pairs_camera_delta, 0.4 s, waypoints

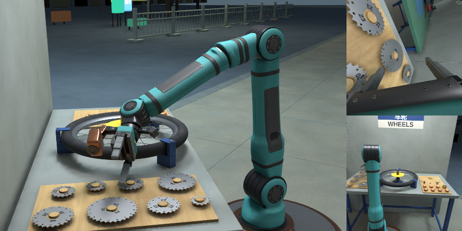R -159 154 1202, -14 70 -70, -7 -72 -70, 110. Camera 601, 0 -96 -28

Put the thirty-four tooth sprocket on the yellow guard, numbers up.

position x=-3 y=+36 z=-6
